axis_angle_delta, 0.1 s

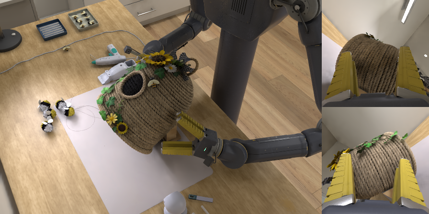R 418 -141 184, 84 47 27, 37 -14 -92, 110. L 502 129 182, 60 -72 33, -39 10 92, 110. Camera 1000 628 1089, -45 -49 -75, -74 68 0

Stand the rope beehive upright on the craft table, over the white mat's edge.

right position: 0.4 1.0 0.0; rotation: -0.61 0.79 -0.09 0.2
left position: -0.3 -1.1 0.0; rotation: 0.75 0.66 -0.10 0.2
